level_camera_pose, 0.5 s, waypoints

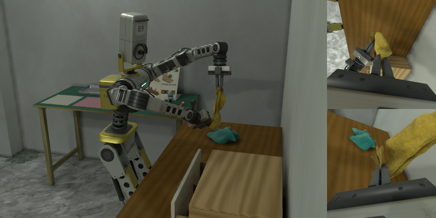R 228 676 1764, 65 49 58, 74 -60 -32, 3. L 275 495 1782, -2 99 -17, 94 -4 -35, 7. Base. Camera 1679, -1 32 95, 100 2 0
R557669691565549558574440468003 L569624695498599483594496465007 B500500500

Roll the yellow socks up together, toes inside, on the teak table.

R557669691565549558556521420000 L569629695488597478586499450005
